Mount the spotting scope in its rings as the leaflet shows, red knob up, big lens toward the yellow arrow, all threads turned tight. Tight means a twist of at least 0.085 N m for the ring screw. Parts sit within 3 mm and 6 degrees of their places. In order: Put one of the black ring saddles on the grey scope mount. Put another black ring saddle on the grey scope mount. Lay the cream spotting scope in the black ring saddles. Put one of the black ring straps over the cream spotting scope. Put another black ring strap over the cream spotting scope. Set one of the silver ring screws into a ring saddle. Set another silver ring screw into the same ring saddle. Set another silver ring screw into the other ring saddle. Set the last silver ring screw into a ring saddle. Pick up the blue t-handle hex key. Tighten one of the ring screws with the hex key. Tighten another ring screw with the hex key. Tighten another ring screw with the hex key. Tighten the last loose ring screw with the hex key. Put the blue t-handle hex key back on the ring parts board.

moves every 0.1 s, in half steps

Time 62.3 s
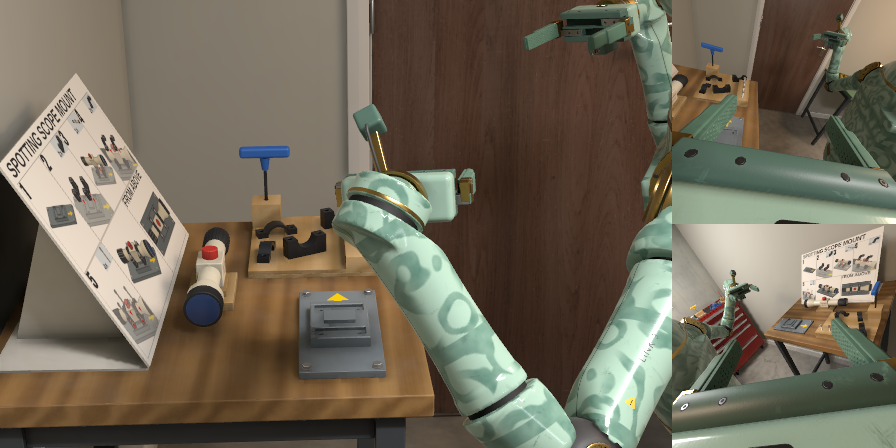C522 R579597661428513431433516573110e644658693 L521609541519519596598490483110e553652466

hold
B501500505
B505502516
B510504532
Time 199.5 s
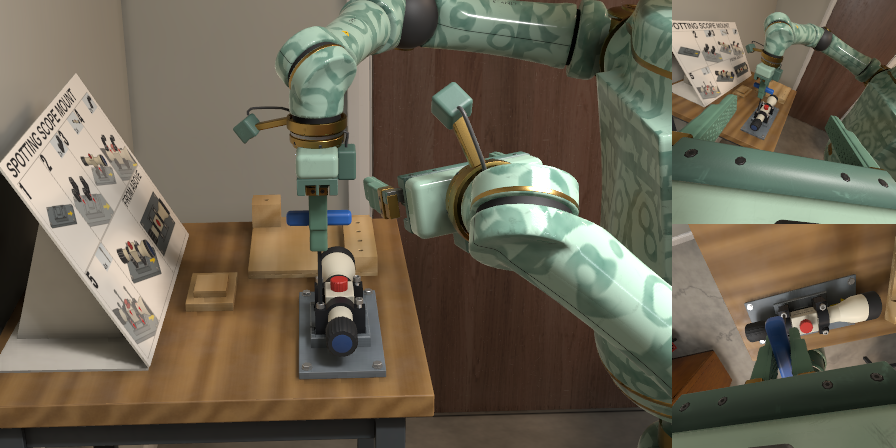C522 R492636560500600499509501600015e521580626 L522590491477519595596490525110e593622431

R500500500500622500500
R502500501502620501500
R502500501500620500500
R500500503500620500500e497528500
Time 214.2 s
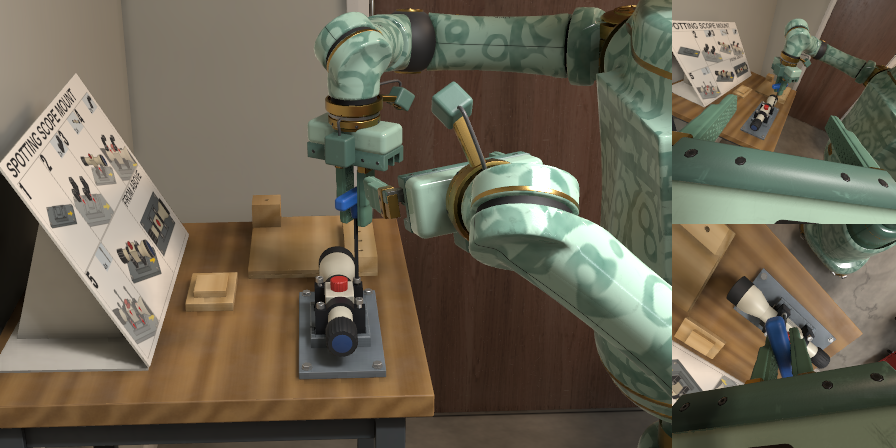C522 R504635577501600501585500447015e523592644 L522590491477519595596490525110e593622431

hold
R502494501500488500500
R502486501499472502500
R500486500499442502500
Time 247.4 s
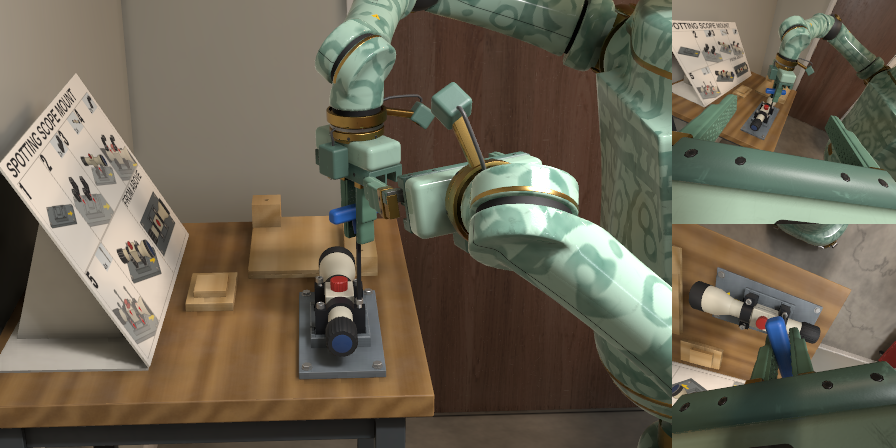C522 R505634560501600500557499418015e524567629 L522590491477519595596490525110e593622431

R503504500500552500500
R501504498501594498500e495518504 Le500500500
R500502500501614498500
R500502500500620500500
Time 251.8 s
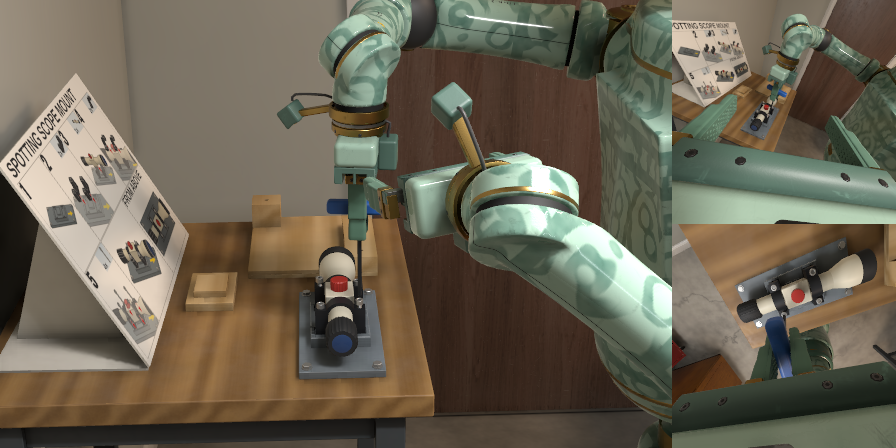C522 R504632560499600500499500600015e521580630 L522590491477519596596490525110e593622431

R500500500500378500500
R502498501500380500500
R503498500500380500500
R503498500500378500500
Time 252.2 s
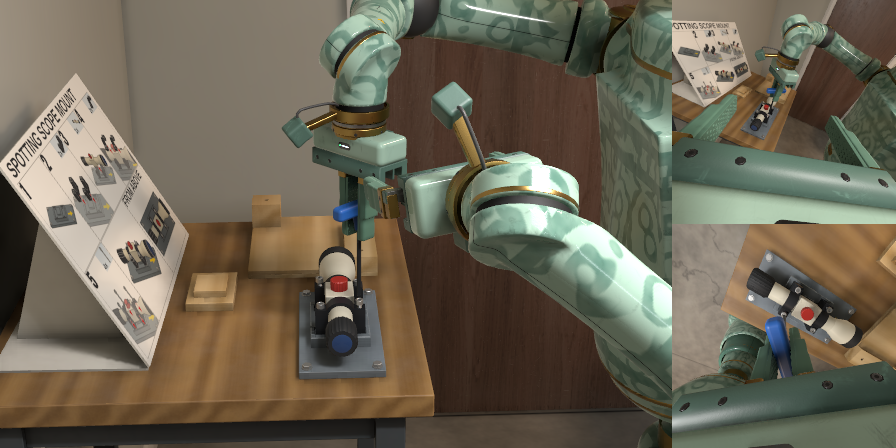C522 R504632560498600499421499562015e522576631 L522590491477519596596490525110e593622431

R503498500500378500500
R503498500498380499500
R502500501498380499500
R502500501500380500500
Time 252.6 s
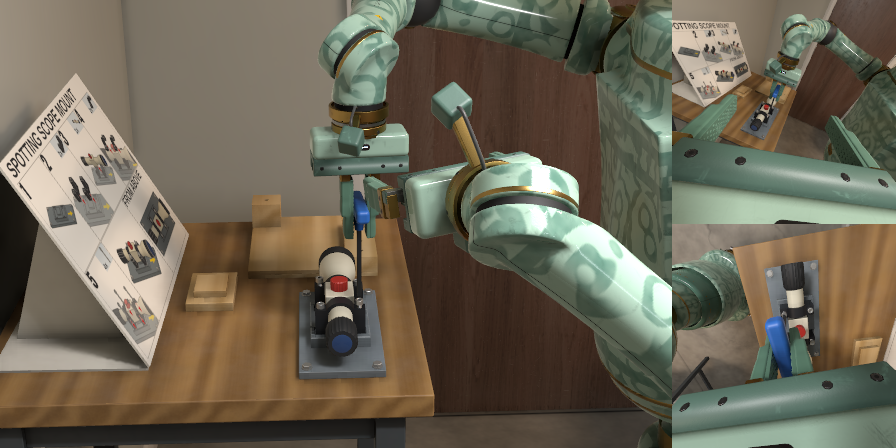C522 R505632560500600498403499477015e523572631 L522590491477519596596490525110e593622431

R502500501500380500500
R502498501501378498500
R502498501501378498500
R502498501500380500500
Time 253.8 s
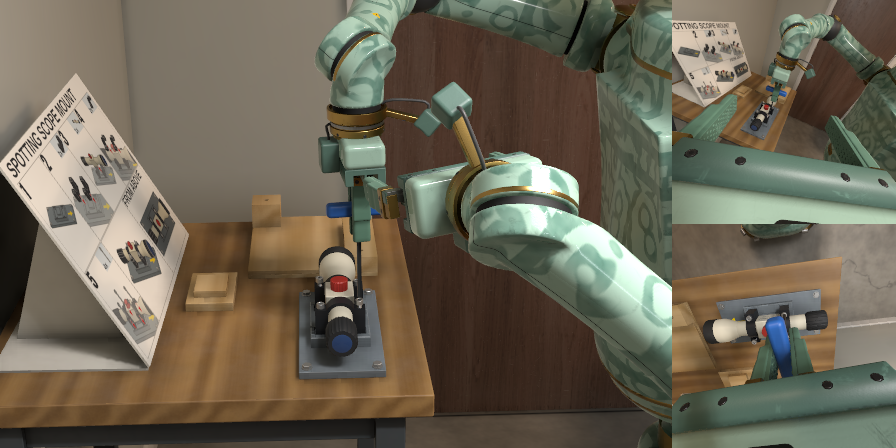C522 R505633560502600500514500401015e524567629 L522590491477519596596490525110e593622431

R499508502500502500500
R500508500500510500500
R500506500500550500500e496516505
R500502500500592500500
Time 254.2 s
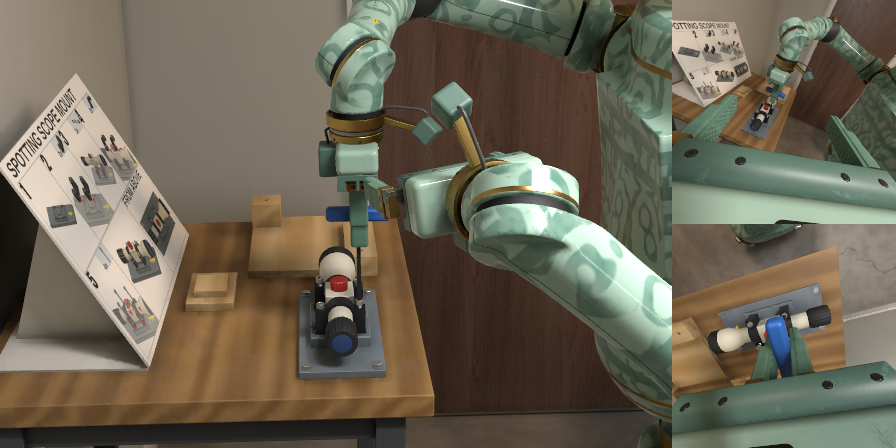C522 R505634560502600500489500401015e524569629 L522590491477519595596490525110e593622431

R500500500500614500500
R500500500499618502500
R500500500500620503500
R500500500500622500500
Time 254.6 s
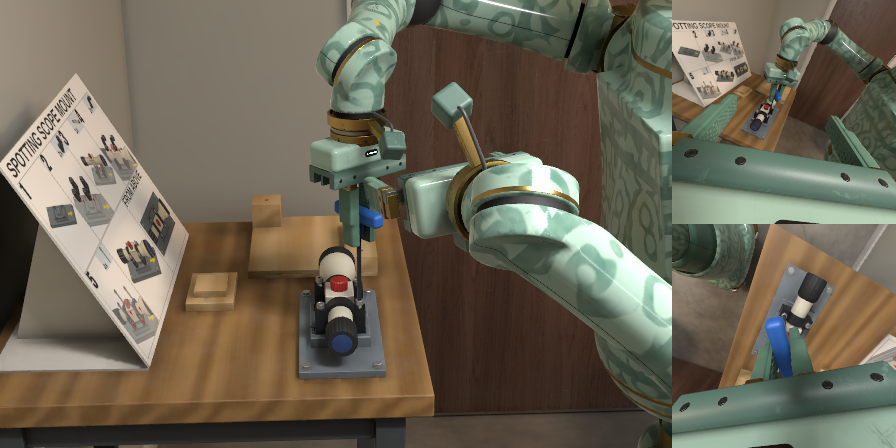C522 R505634560501600498417500444015e523572630 L522590491477519596596490525110e593622431

R498500499500622500500
R500500500500622500500
R500500500500620503500e496520502
R499500502500620503500
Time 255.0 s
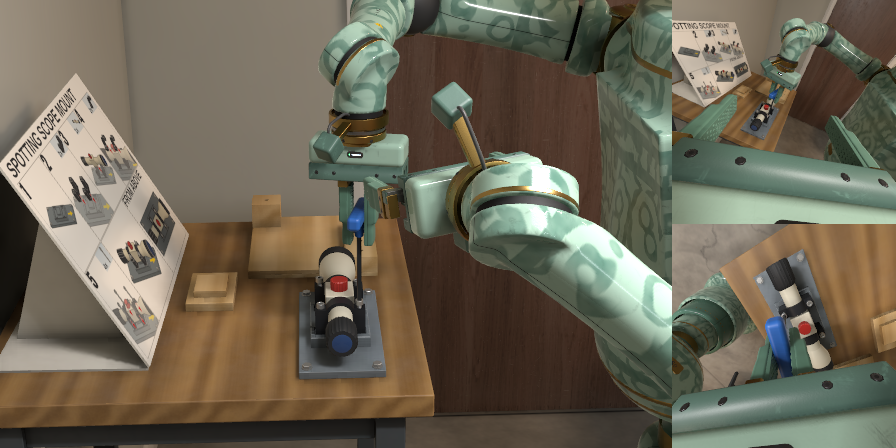C522 R504634560499600499405499530015e522575631 L522590491477519595596490525110e593622431

R499500502500622500500
R499500502500620500500
R499500502499620502500
R499500502500622503500
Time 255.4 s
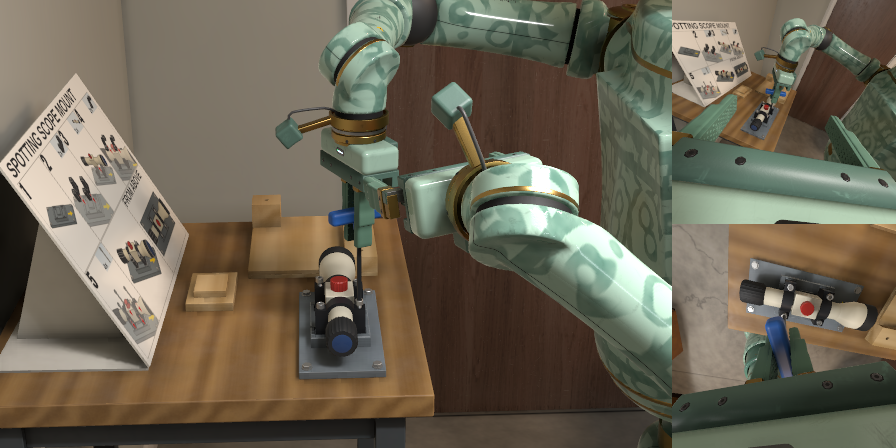C522 R504635560498600499464500593015e522579631 L522590491477519596596490525110e593622431

R499500502502620501500
R499500502500620500500
R500500503499622502500e497526498
R502500501500622503500
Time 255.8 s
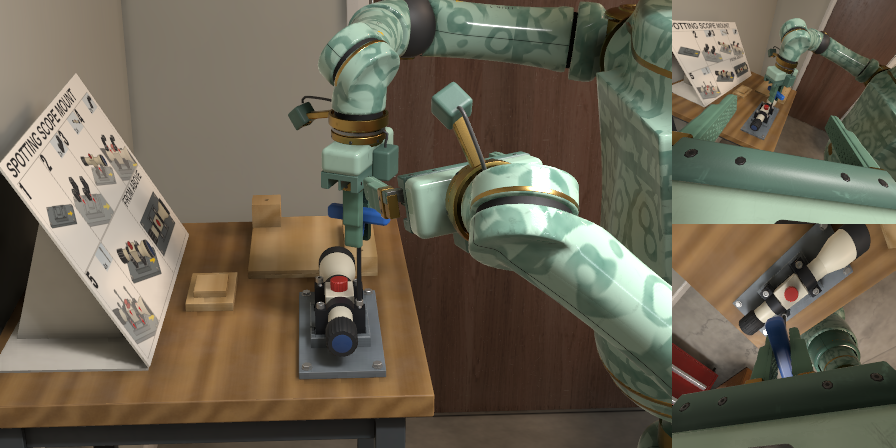C522 R504635560499600501550500587015e521583630 L522590491477519595596490525110e593622431

R502500501502622501500
R500500500500620500500
R500500500499620502500
R502500501499620502500e498536496
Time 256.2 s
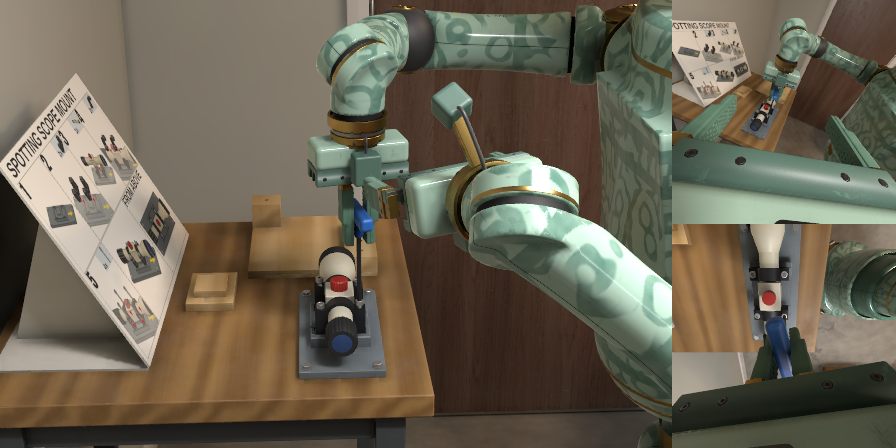C522 R504635560500600502599500515015e521588629 L522590491477519595596490525110e593622431

R500500500499620502500
R500500500500610500500
R500500500500568500500
R500500500499524502500
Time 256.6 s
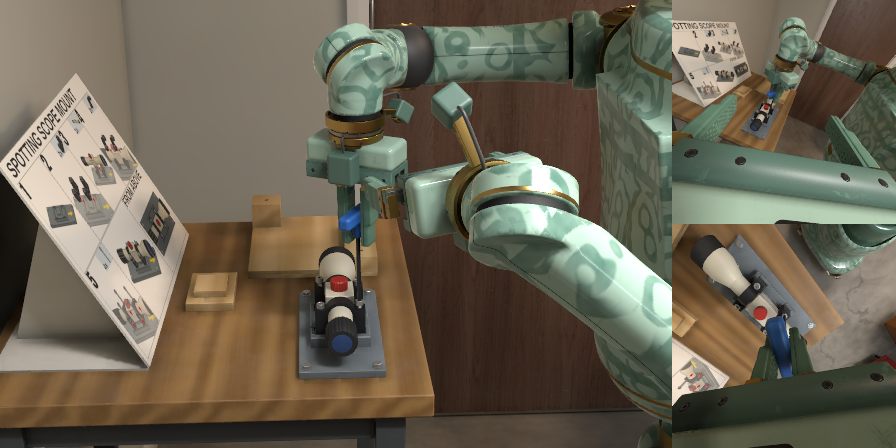C522 R504635560502600502589499454015e521594628 L522590491477519595596490525110e593622431

hold
hold
R500494500500488500500
R502488501500472500500
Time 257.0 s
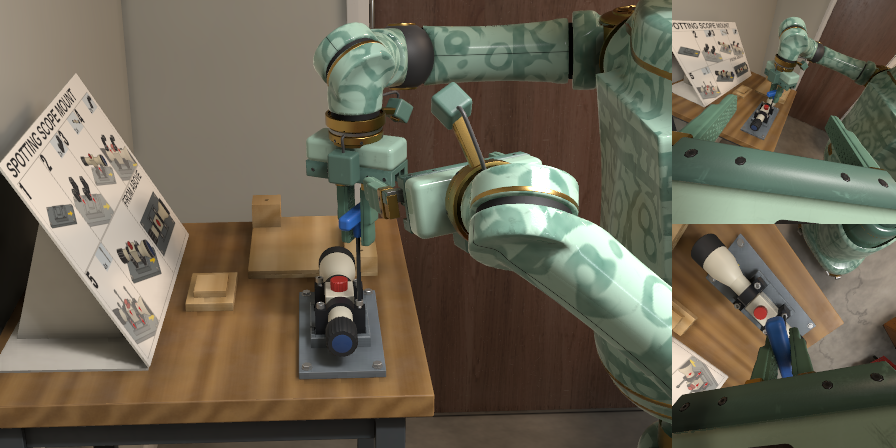C522 R504634560502600502591499459015e521594628 L522590491477519595596490525110e593622431

R502486501499440502500
R502492501500412500500
R500496500500392500500
R498498499500384500500
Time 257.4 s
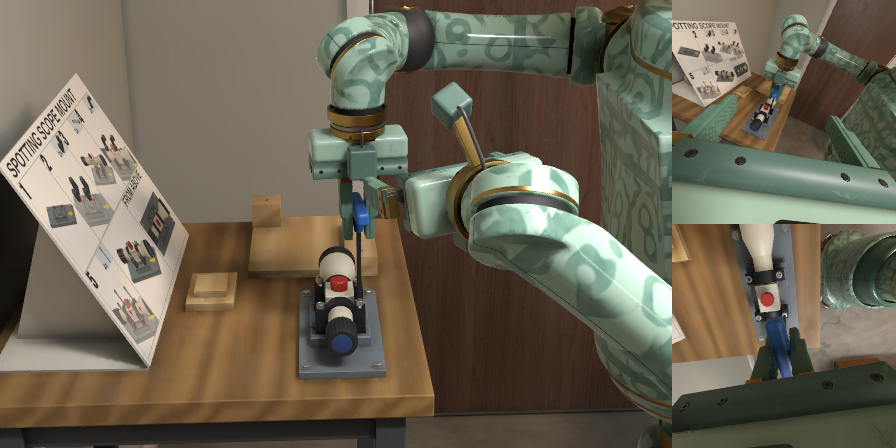C522 R504633560500600502597500525015e521588629 L522590491477519596596490525110e593622431

R500498500500380500500
R500498500500380500500
R500498500500378500500
R500498500500378500500e502484501
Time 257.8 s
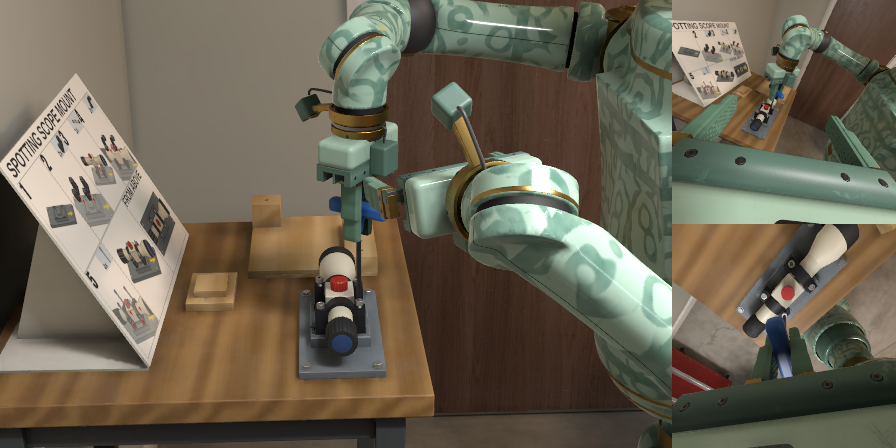C522 R504633560498600501541500591015e521582630 L522590491477519596596490525110e593622431

R501498498500380500500
R501500498501380498500
R501498498501380498500
R501498498498380499500
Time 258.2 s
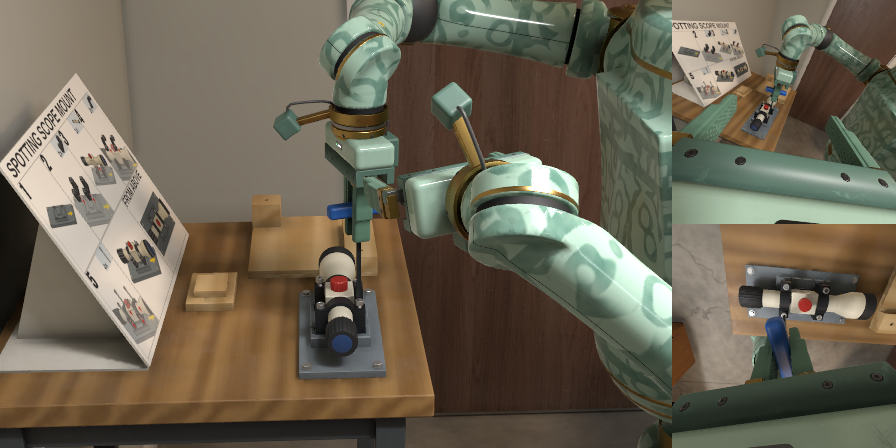C522 R504633560498600500456499590015e522578630 L522590491477519596596490525110e593622431

R503498500498380499500
R503498500498378499500
R502500501500378500500
R502500501500380500500
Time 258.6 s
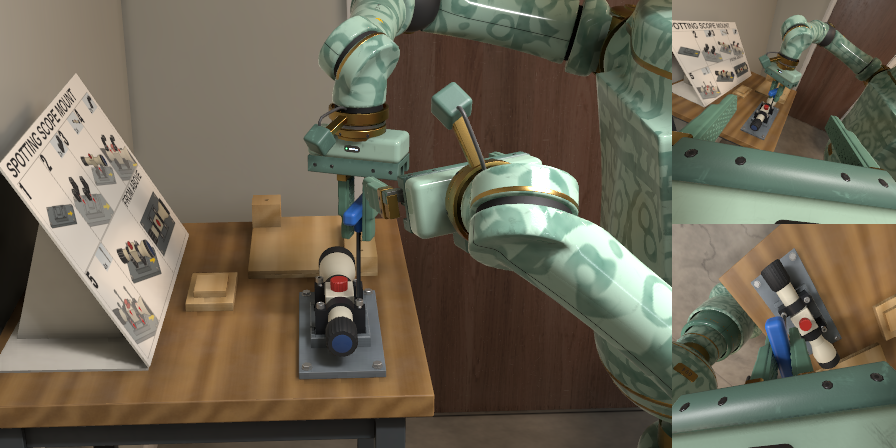C522 R504633560499600498402499521015e523574631 L522590491477519596596490525110e593622431

R502498501501380498500
R503498500501380498500
R503498500501378498500
R502498501498380499500
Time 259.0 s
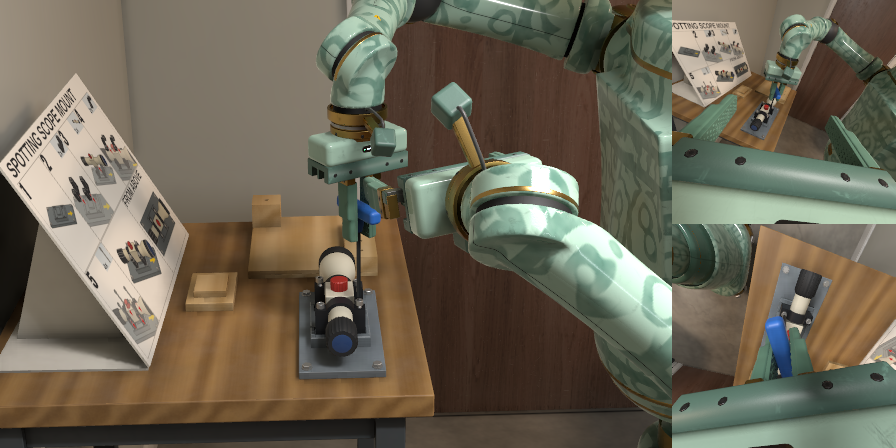C522 R505633559501600499422500437015e523571630 L522590491477519596596490525110e593622431

R502500501498380499500
R502500504500380500500e501496496
R502498501501386498500
R502498501501398498500
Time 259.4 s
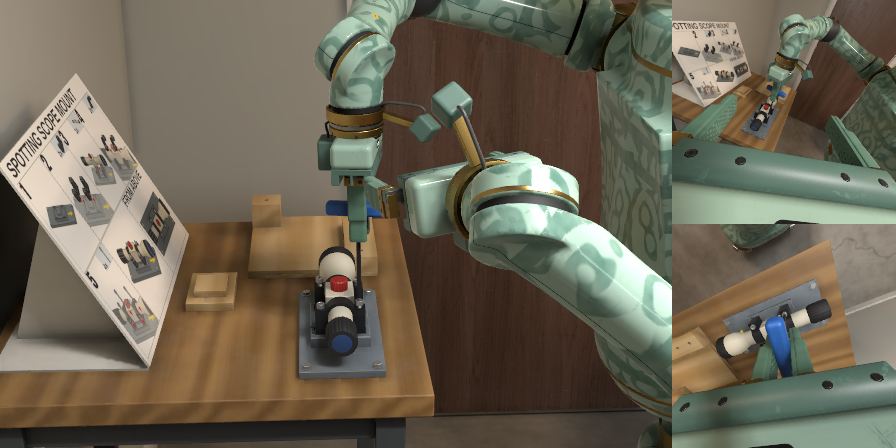C522 R505633560502600500496500400015e524569629 L522590491477519596596490525110e593621431

R502500501500438500500
R502500501500478500500
R502498501500496500500
R500498500
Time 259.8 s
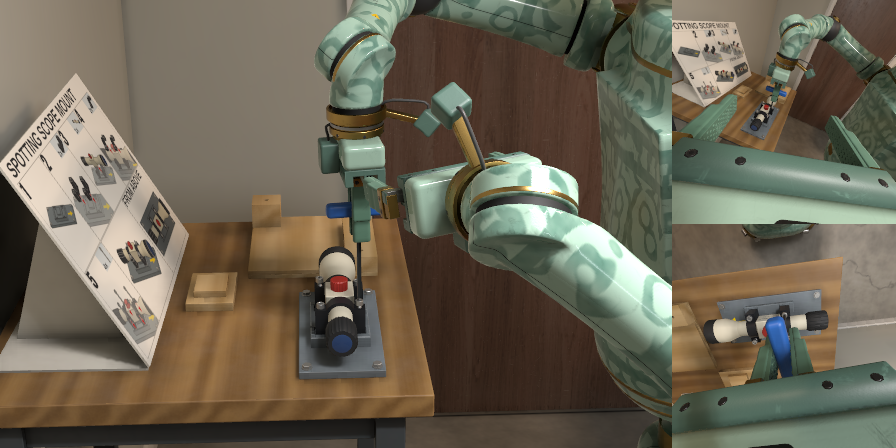C522 R505633560502600500515500401015e524568629 L522590491477519596596490525110e593622431

hold
hold
R502502501
R502506501
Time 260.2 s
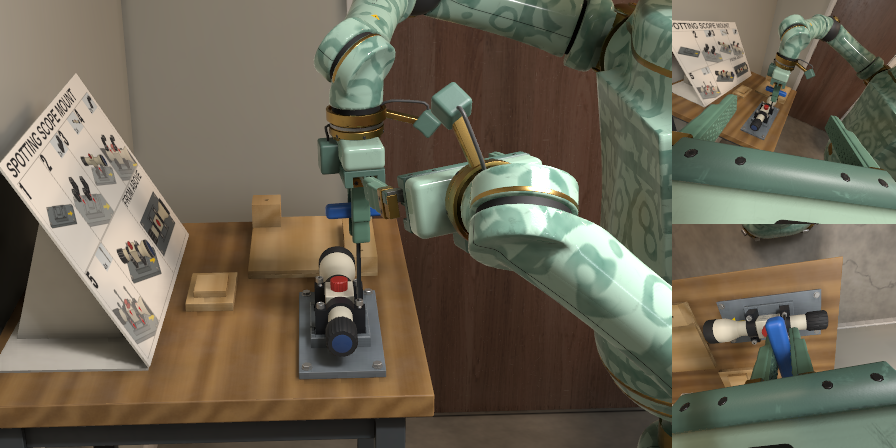C522 R505633560502600500515500401015e524568629 L522590491477519596596490525110e593622431

R502508501500502500500
R502506501500512500500
R500504500500550500500
R500502500500590500500
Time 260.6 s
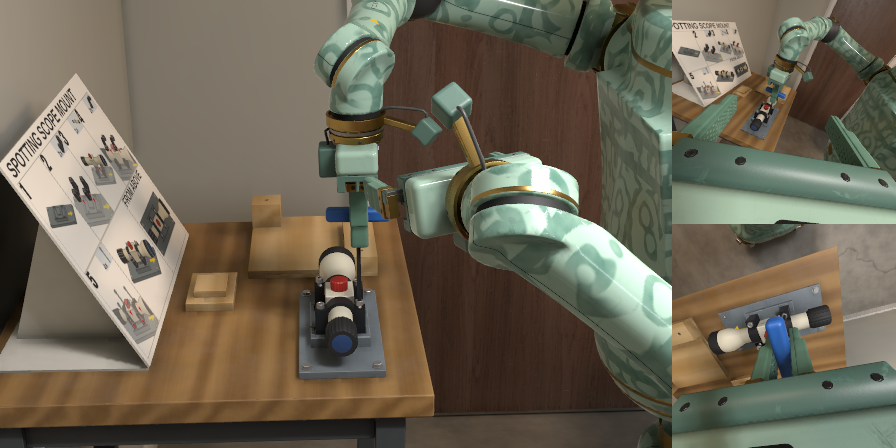C522 R505635560502600500490500401015e524570629 L522590491477519595596490525110e593621431

R500502500500614500500
R500502500499620502500
R500502500499620502500
R498500499500620500500
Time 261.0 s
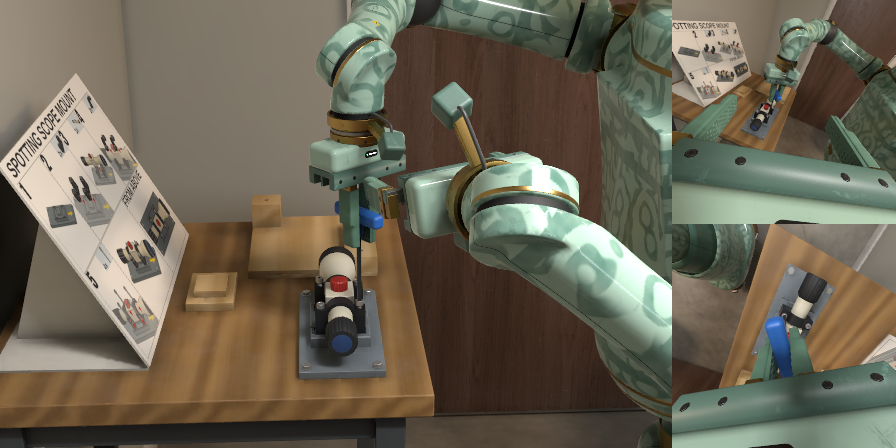C522 R505635560501600498417500444015e523572630 L522590491477519595596490525110e593621431

R498500499500620500500
R500500500500622500500
R500500500500622503500e496520505
R499500502500622500500
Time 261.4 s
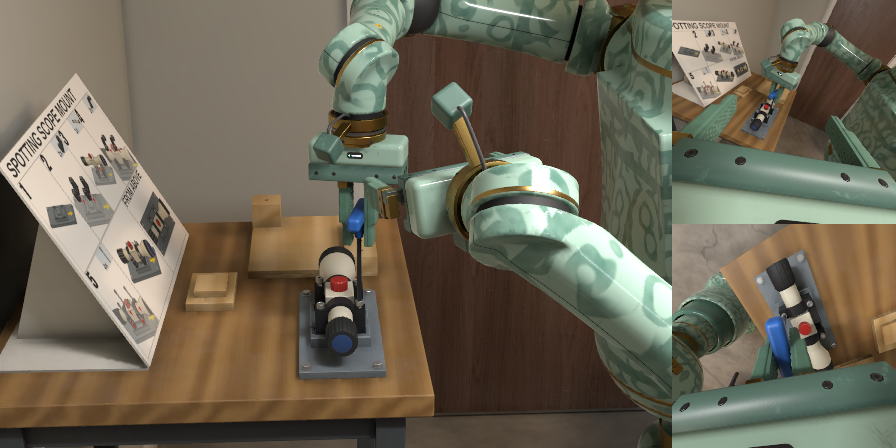C522 R504635560499600498405500530015e522575631 L522590491477519595596490525110e593622431

R499500502500622500500
R499500502500622500500
R499500502502620501500
R499500502502620501500
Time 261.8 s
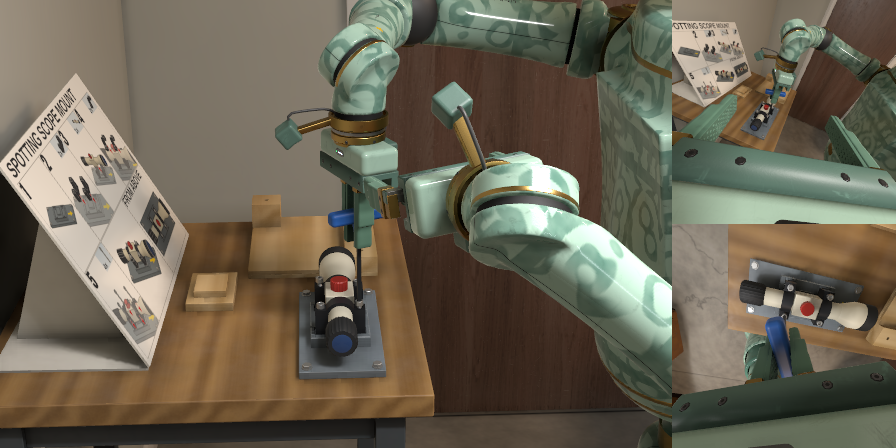C522 R504635560499600499464500593015e522579631 L522590491477519595596490525110e593622431

R499500502500620503500
R500500503500620503500e497526498
R500500503499622502500
R500500500500622500500
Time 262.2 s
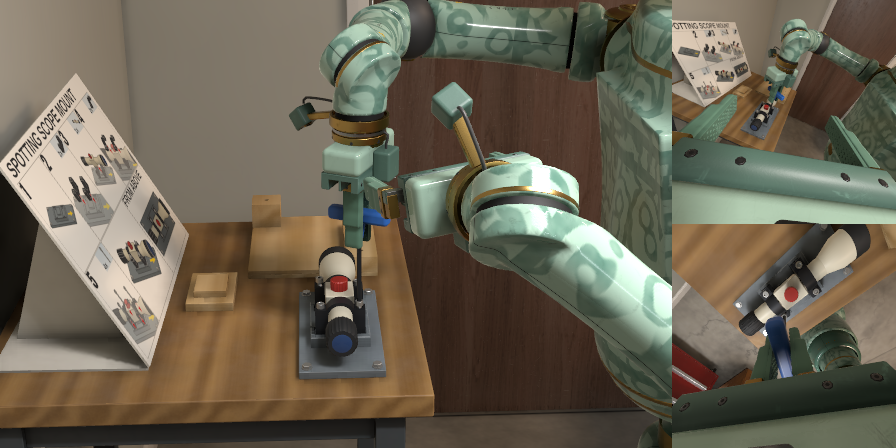C522 R504635560498600501550500587015e521584630 L522590491477519595596490525110e593622431

R500500500500622500500
R500500500502620501500
R502500501499620502500
R502500501499622502500
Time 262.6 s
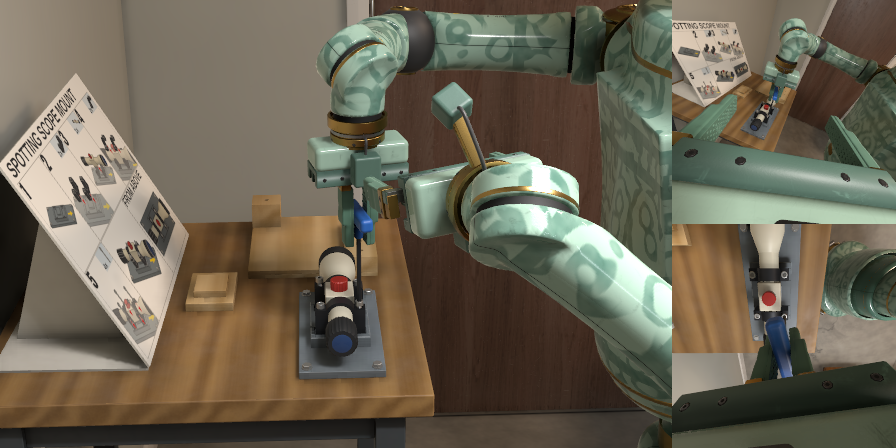C522 R504635560500600502599500515015e521589629 L522590491477519596596490525110e593622431

R500500500499620502500
R500500500500608500500
R500500500500568500500e500524497
hold
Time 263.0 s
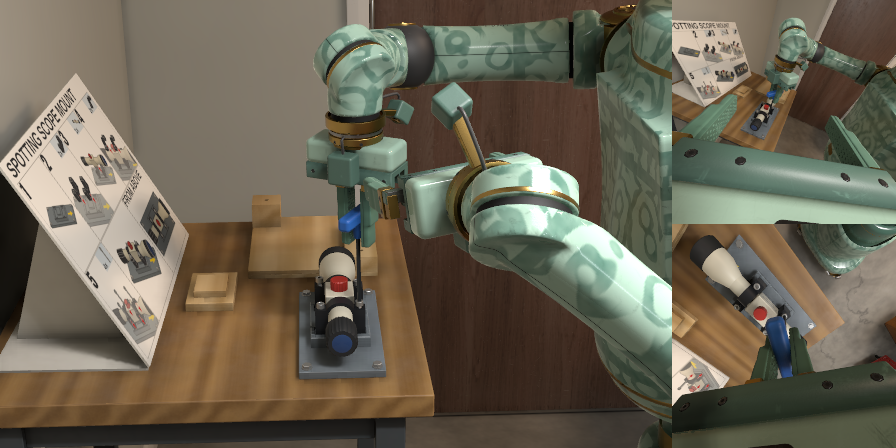C522 R504635560502600502589499454015e521594628 L522590491477519595596490525110e593622431

R500500500499504502500
hold
hold
R500492500500488503500
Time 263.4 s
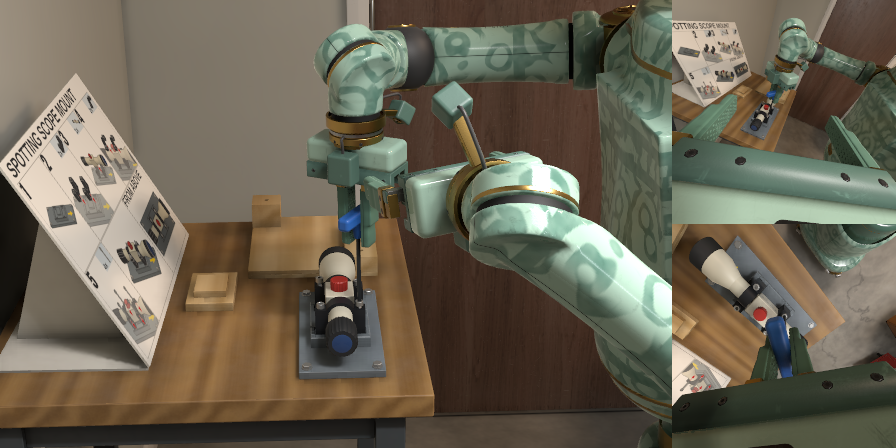C522 R504635560502600502589499454015e521595628 L522590491477519595596490525110e593622431

R500486500499470502500
R499484502499440502500
R502492501500412500500
R502496501500392500500
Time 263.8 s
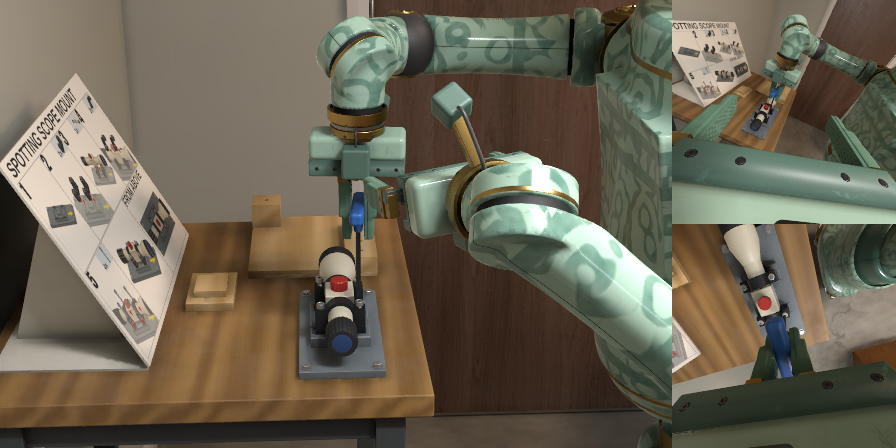C522 R504633560500600502600500503015e521590629 L522590491477519596596490525110e593622431

R500498500500384500500
R498498499500380500500
R500498500500378500500
R500498500500378500500
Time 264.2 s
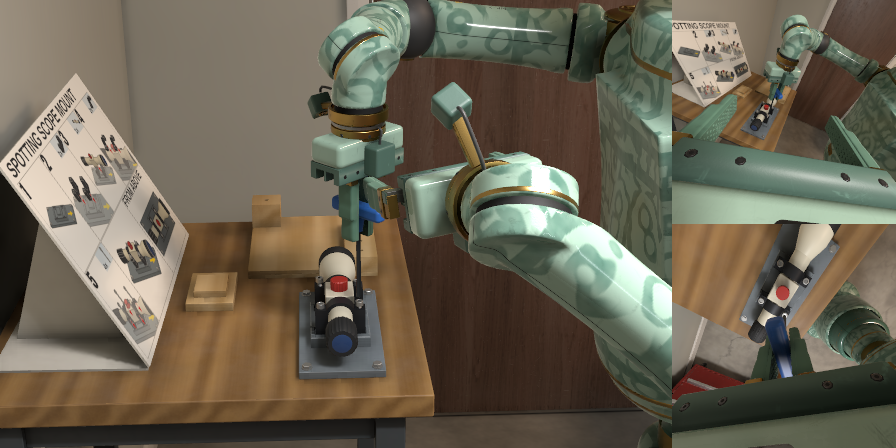C522 R504633560498600501561500580015e521584630 L522590491477519596596490525110e593622431

R500498500500380500500
R501498498500380500500e502486501
R501500498500380500500
R501500498500380500500
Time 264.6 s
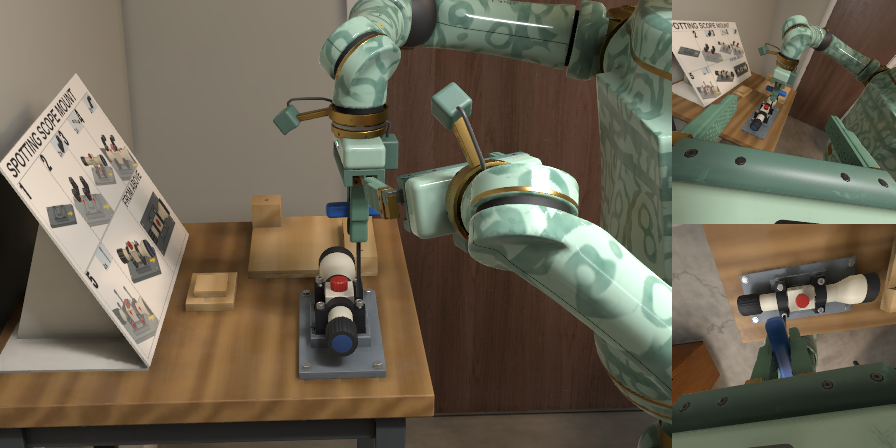C522 R504633560498600500477500597015e522580631 L522590491477519596596490525110e593622431

R503498500500378500500
R503498500500378500500
R503498500500380500500
R503498500500380500500
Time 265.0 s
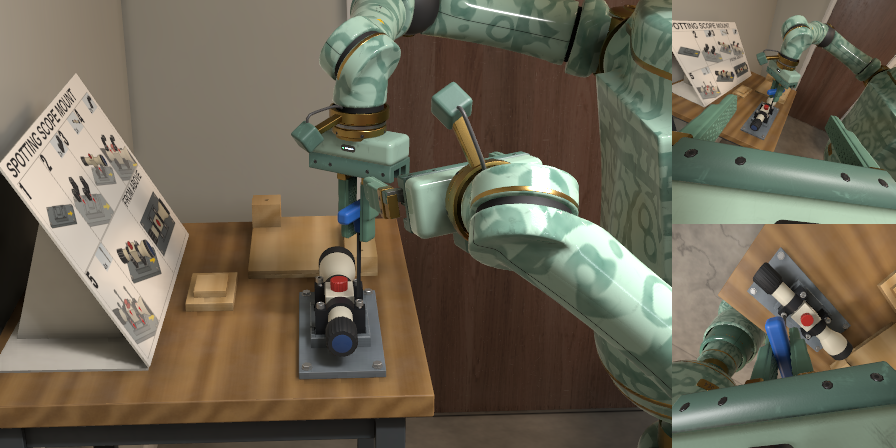C522 R504633560498600498410499543015e522575631 L522590491477519596596490525110e593622431

R503498500500380500500
R502500501500378500500
R502500501500378500500
R502498501501380498500
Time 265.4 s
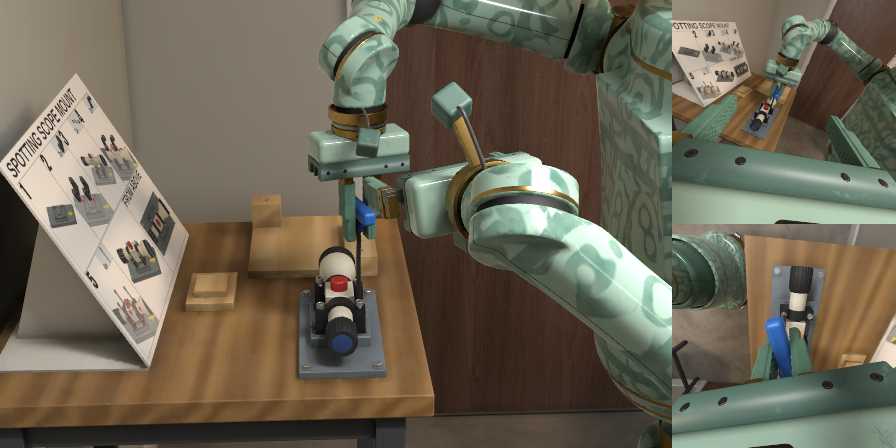C522 R505633560500600498410499456015e523572631 L522590491477519595596490525110e593622431

R502498501501380498500
R502500501501378498500
R502500501500380500500
R502498501500386500500
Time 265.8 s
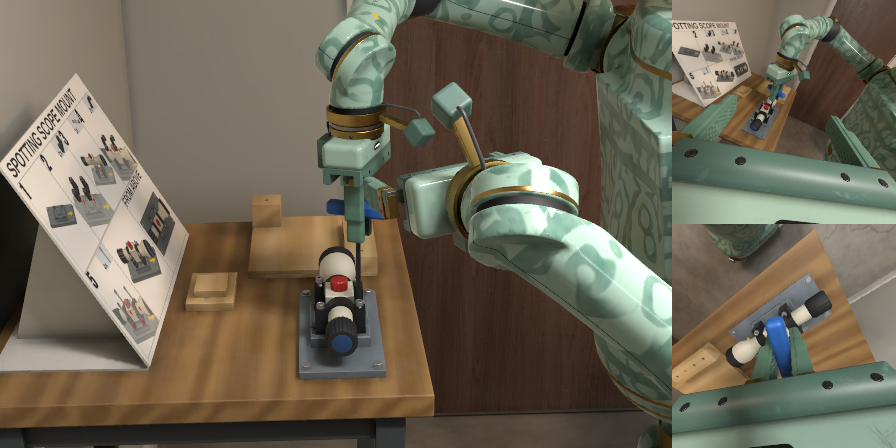C522 R505633560501600499477499403015e524569629 L522590491477519596596490525110e593622431

R502498501500398500500
R502498501501438498500
hold
R502498501500496500500
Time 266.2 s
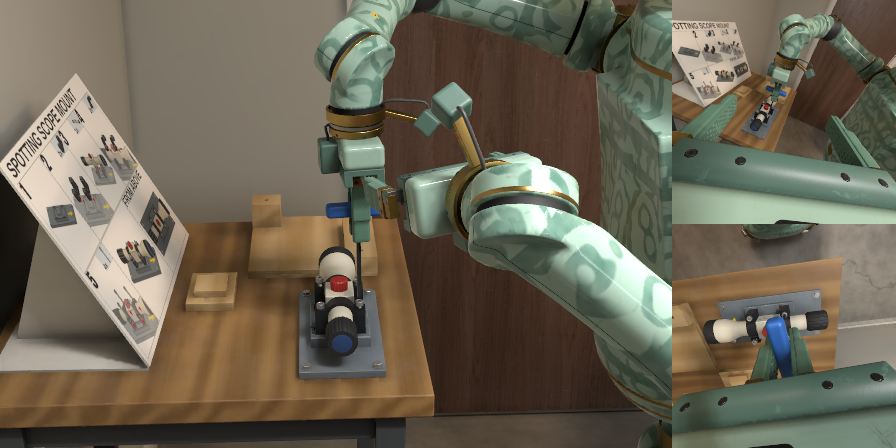C522 R505633560502600500514500401015e524567628 L522590491477519596596490525110e593622431

hold
hold
R500500500
hold
R500502500
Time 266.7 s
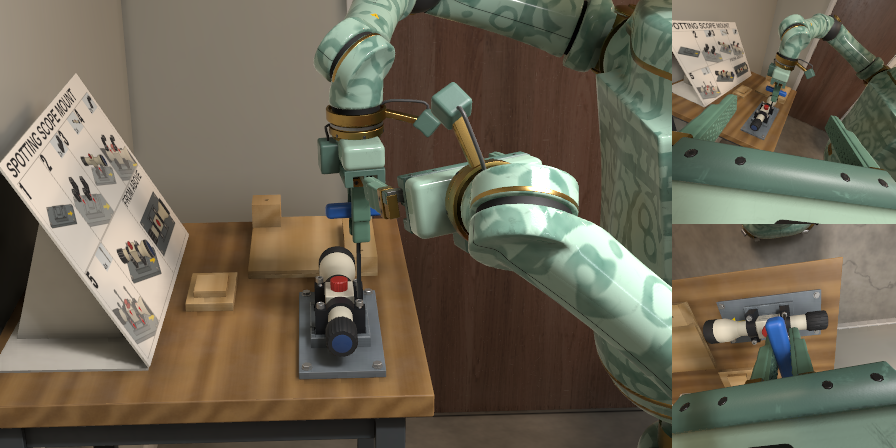C522 R505633560502600500515500401015e524567629 L522590491477519596596490525110e593622431

R502504501
R502506501
R499508502500502500500
R500506500500530500500e496516502
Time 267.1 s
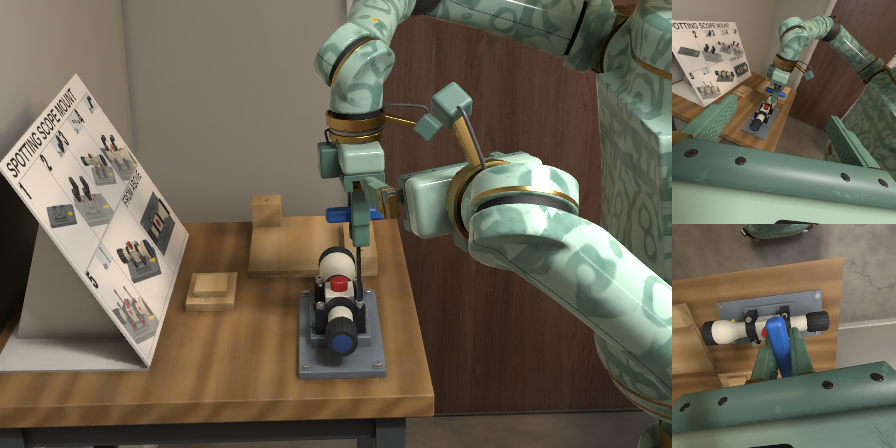C522 R505635560502600500512500401015e524568629 L522590491477519595596490525110e593622431

R500504500500574500500
R500504500499606502500
R500502500499618502500
R498502499500620500500
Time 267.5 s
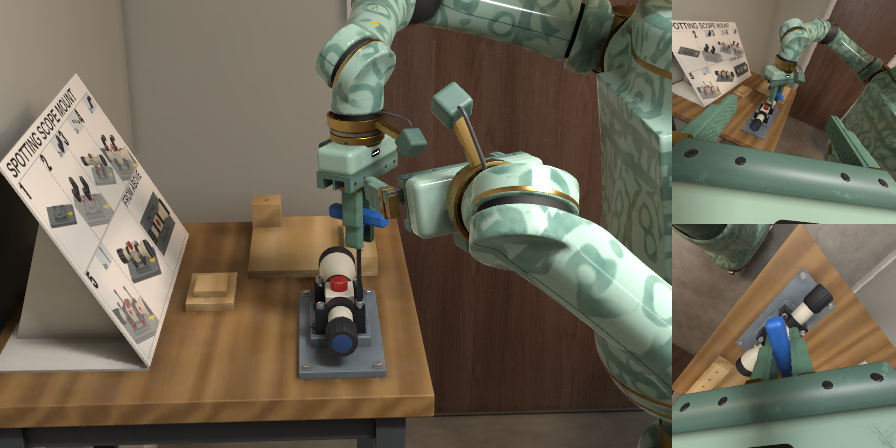C522 R505635560502600498440499420015e523572630 L522590491477519595596490525110e593622431

R498500499500620500500
R498500499500622500500
R500500500499622502500
R499500502499622502500
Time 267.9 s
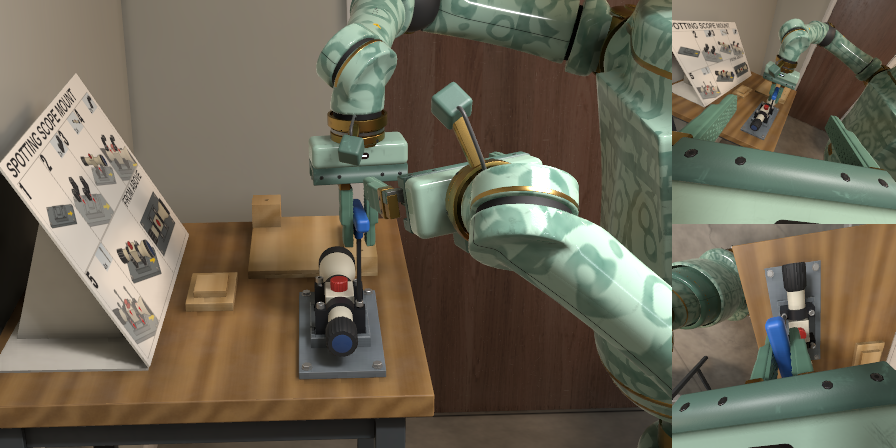C522 R504635560500600497400500497015e523574631 L522590491477519596596490525110e593622431

R499500502500620500500
R497500500500620500500e496522499
R499500502502622501500
R499500502502622501500
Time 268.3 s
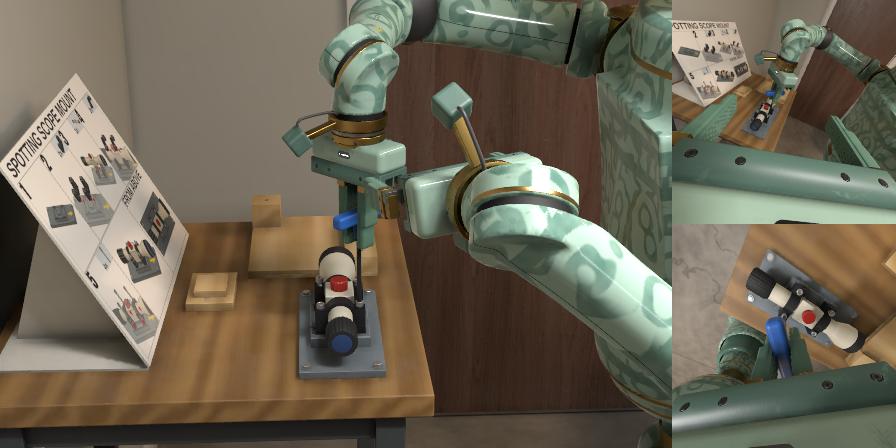C522 R504635560499600498435500576015e522578631 L522590491477519595596490525110e593622431

R499500502500620503500
R499500502499620502500
R499500502499622502500
R499500502500622500500
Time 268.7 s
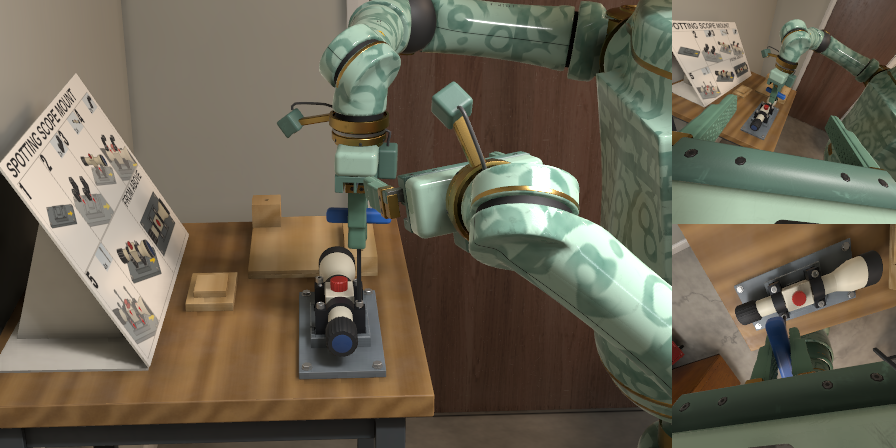C522 R504635560498600500519500598015e521582631 L522590491477519595596490525110e593622431

R500500500502620501500
R502500501500620503500e498530496
R502500501499622502500
R499500502499622502500
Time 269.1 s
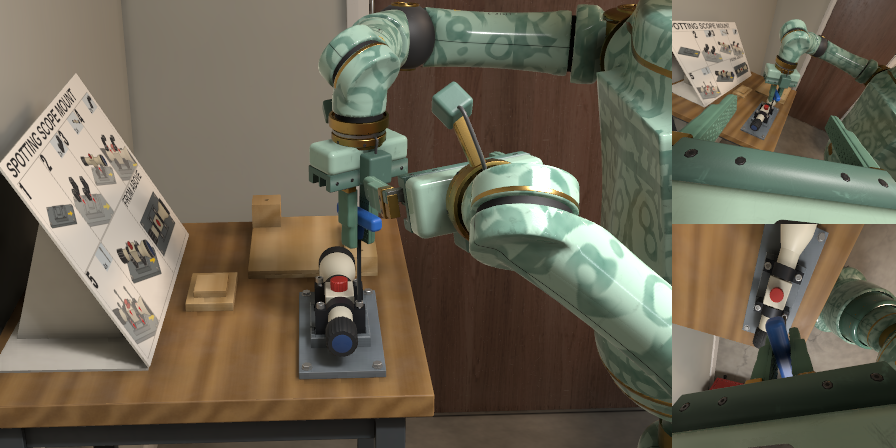C522 R504635560499600502588500547015e521587630 L522590491477519595596490525110e593622431

R500500500500622500500
R500500500500620500500
R500500500499618502500
R500500500499590502500
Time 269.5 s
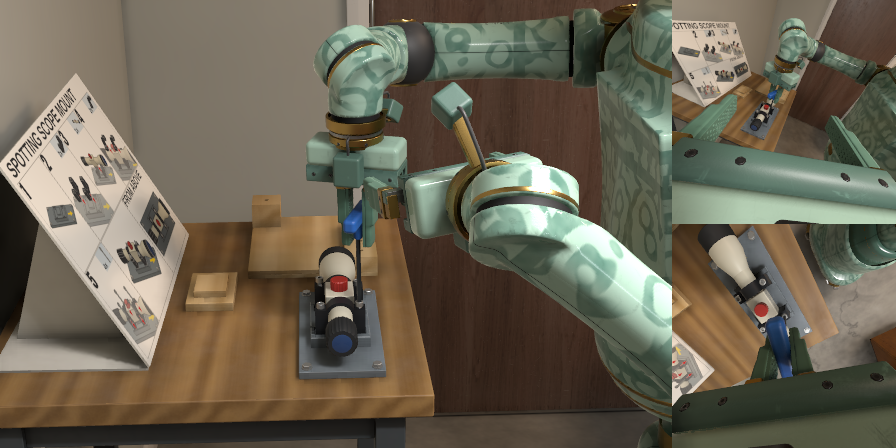C522 R504635560502600502593499464015e521593628 L522590491477519596596490525110e593622431

R500500500499544502500
hold
hold
R500494500500488503500
